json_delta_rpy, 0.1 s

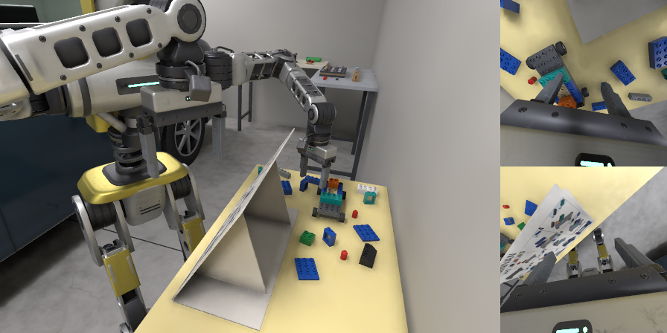R 340 -36 321, 0 0 -100, 0 -100 0, 110. L 266 428 91, 0 0 -100, -99 11 0, 73. Base. Camera 735 -246 532, -67 59 -45, 65 76 3

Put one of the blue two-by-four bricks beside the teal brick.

{"right": {"position": {"x": 0.6, "y": 0.8, "z": 0.2}}, "base": {"forward": 2.2, "left": -0.1, "turn_left": 2.6}}
